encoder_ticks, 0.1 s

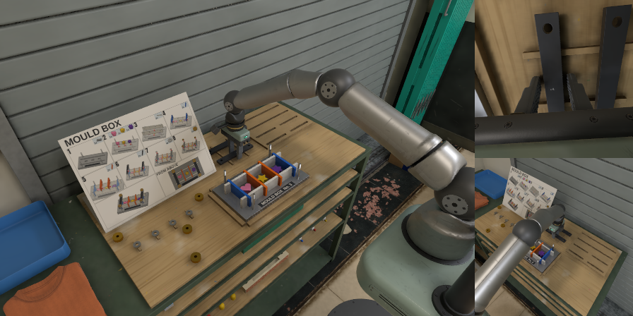R joints -1 66 16 56 -17 60 -74, 720 101 29, 0 0 -100, 100 1 0, 36. Torso joints 534. Camera -15 710 807, 59 -49 -64, -65 -76 0
2036,2803,2232,2685,1854,2728,1204,36,534

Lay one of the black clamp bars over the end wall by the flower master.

2036,2803,2232,2685,1854,2728,1204,0,534
